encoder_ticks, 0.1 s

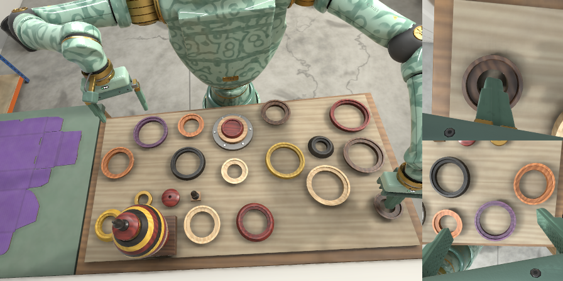R joints 124 76 -93 132 138 -114 82, 379 -308 1105, 21 4 -98, 21 -98 1, 110. L joints 87 47 -90 59 106 -73 24, 644 410 898, 30 -4 -95, -16 -99 -1, 0. Torso joints 317. Base. Camera 771 -21 1679, -43 -8 -90, 5 99 -11
3458,2914,985,3550,3623,745,2981,110,3035,2582,1027,2721,3252,1218,2322,0,317,0,0,2048

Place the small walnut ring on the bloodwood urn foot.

3457,2914,985,3550,3623,746,2981,110,3028,2579,1029,2716,3245,1231,2316,15,317,0,0,2048
